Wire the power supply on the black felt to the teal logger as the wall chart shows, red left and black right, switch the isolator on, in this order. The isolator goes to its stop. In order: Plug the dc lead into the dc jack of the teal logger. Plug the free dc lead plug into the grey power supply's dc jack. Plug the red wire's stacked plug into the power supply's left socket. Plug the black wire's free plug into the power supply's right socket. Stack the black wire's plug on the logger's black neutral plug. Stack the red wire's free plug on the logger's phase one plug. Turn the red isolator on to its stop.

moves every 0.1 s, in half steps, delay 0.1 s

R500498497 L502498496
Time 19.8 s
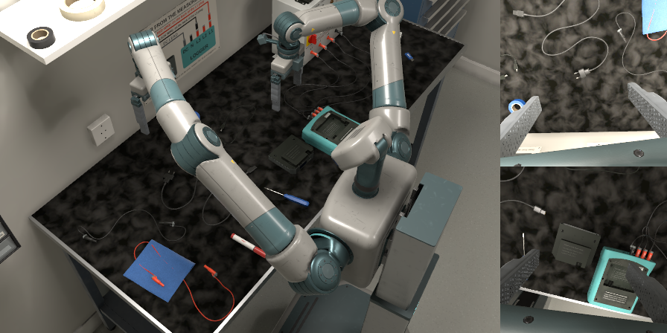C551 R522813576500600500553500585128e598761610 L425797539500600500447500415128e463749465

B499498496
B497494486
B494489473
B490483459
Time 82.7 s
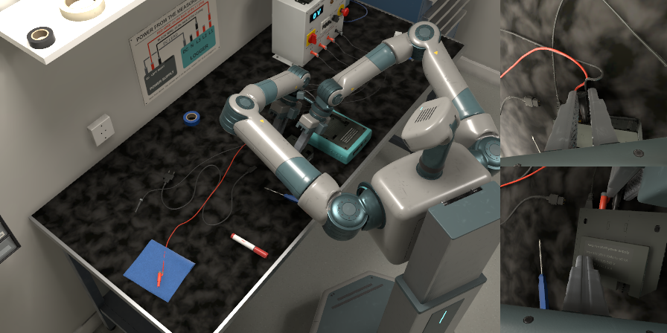C551 R528866555456585472557551564000e632784605 L510876578466586463559551563015e485793536

hold
hold
L506500491
L511500488
L518500483
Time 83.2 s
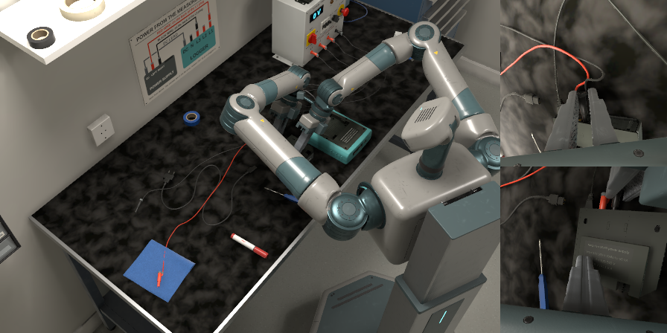C551 R528866555456585472557551564000e632784605 L510876577466586462558551564015e485793536

L517500482
L515500486
L511500488
hold
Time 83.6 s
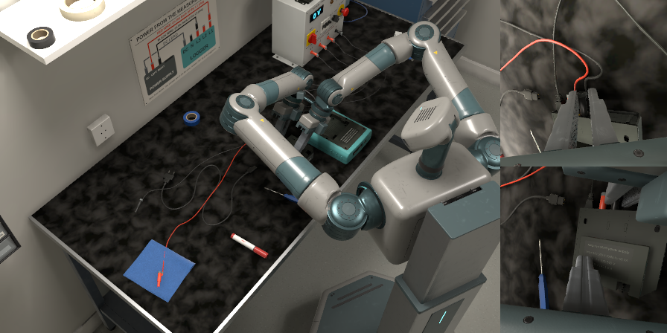C551 R528866555456585472557551564000e632784605 L512876576466586463558551564015e485793536

hold
hold
L501500497
L496500501
hold
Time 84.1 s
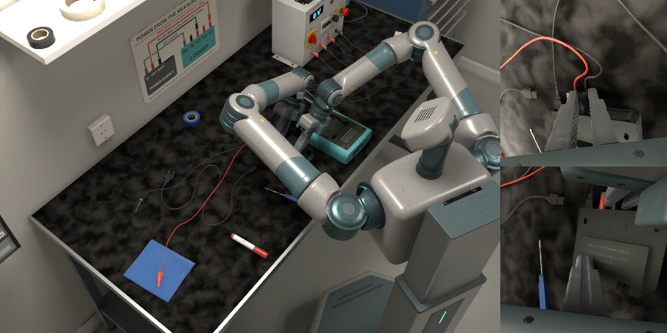C551 R528866555456585472557551564000e632784605 L512876575466586462558551564015e485793536

hold
L497498502
hold
hold
L499500498500500500500
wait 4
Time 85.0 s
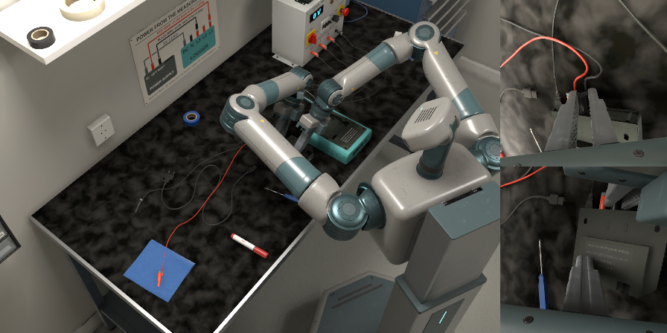C551 R528866555456585472557551564000e632784605 L512876575467586461558551564015e485793536

L498500501
L497498502501500502505e508490504
Le511486505
L497496502501500502510
R500516500 L499492503500500500504
R499512498 L503490505500502500496
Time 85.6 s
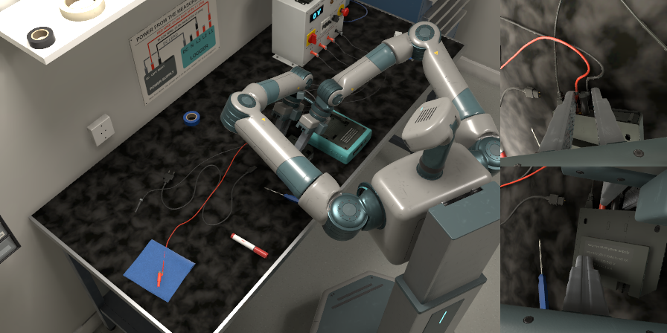C551 R528866555456585472557551565000e632784605 L511875575466586461557551564025e486791536

R500500500 L504474509
R500484500 L504458514e518470505
R502464499 L498442523502500499500e523450502
R504446499 L490432528503500498500e519446497
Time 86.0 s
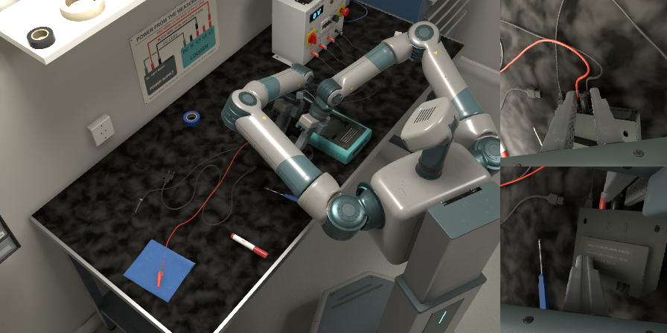C551 R527865555457586472558550564000e632783605 L512871578466586462558551563021e488786537

R518442505501498502500 L469428525507502496500
R532450515 L446436516509506492503
R549466527 L417454495511510491500
R563480538 L399472471511516491503
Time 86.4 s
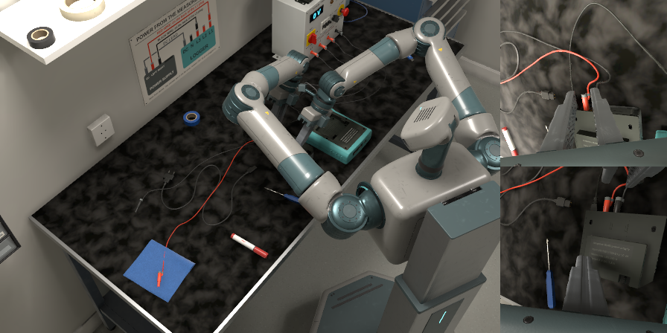C551 R530856557456586472557550565000e638779605 L506860582468588466561547564024e485779531

R577492545e586512522 L385486446511520491500
R585496549500498500500e594516522 L379492433511524491500
R589498552e599516519 L377498425509524489500
R589500552 L376500424509526489505
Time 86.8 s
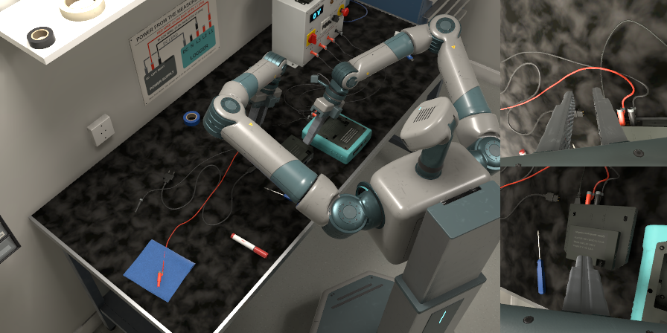C551 R543854565456586472557550565000e654780609 L486857574470592475571539559027e470779511

R589502552499498498500 L376500424508524490500
R589500552 L376500424507526488500e438524369
R589500552 L377500425507524488500
R589500552502498499500e597526501 L378498424507524488505
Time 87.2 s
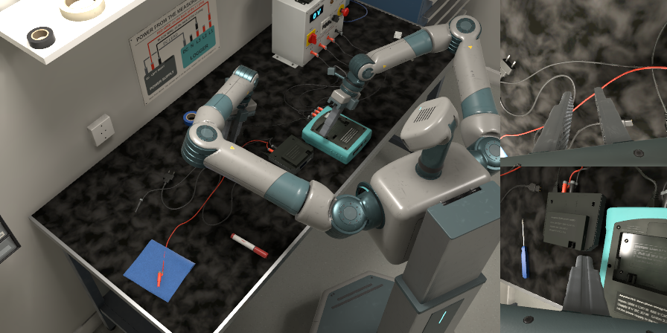C551 R557855573457585471556550566000e671784610 L465858561474595483581531550032e458783488

R591500550e593524496 L378500424507524488500
R589498552e593520492 L377498423507526488500
R585498549500498500500e586522489 L377500423507526488500
R577500545 L377500423506526487505
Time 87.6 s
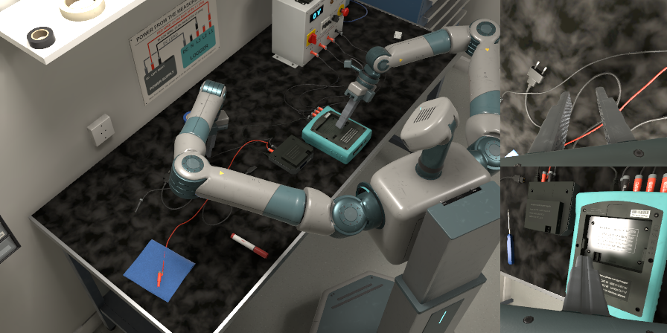C551 R572854582457586472556550566000e687788609 L444858549480597491590522538037e452790467

R562500536 L377500423504524488500
R545500525 L377498423504524488500
R526498514 L379500422504524488500
L383502424504526488505e498518461
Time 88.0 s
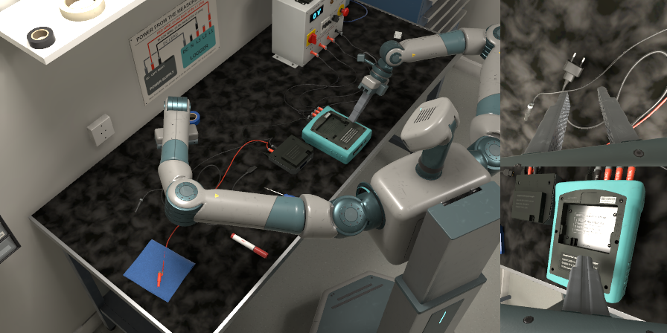C551 R582855588457586471555550567000e696791607 L423858536487599496596514525042e450796454

R506498501 L392512430504526488500
L404522438502526489500
L423536448502524489500
L439544459501522490503
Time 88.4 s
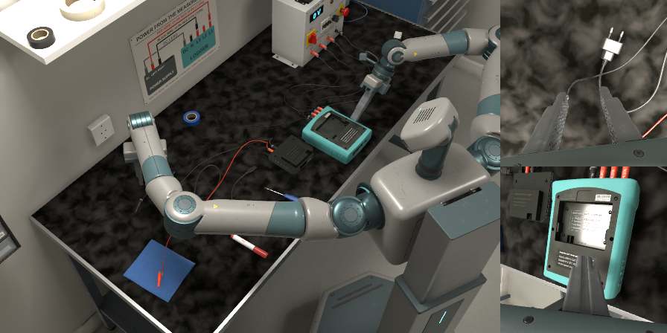C551 R583854589457586471555550567000e697791607 L405861525495600499599505511047e450799451

L459540470500516493500
L472530480499512496500
L488516489
L497506495500504500500
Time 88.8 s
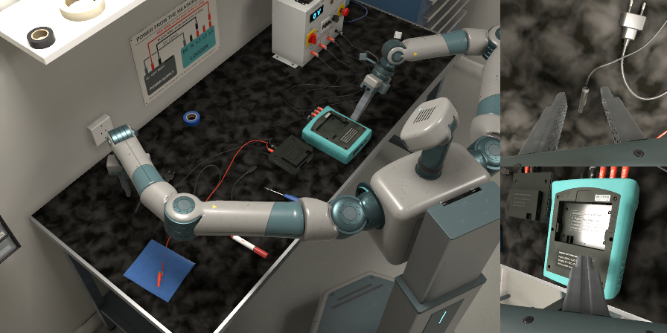C551 R583855589457586471555550567000e697791607 L397868520500600500600500501050e449802452

hold
hold
L502496499500500500500
hold
hold
